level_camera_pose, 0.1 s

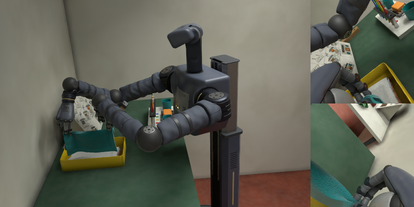R -461 699 1417, -20 98 9, 2 10 -99, 0, tips 17 41 124, 24 57 126, 6 54 124, -10 43 56, -22 41 51. L -269 698 1423, -6 99 9, 4 9 -99, 0, tips 15 -41 123, 24 -57 126, 5 -56 125, -10 -43 56, -22 -42 51. Base. Camera 906, -3 38 92, 100 7 0
R385675604480598509502510401000t500500500i500500500m500500500r500500500l500500500 L433675606494599509504509401000t500500500i500500500m500500500r500500500l500500500 B500500500

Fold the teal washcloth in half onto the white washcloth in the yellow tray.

R384674614480597511502512401000t501519492i498489496m499492496l501499501 L432675615494599510504511401000t502484494i498510496m500510495l501501501
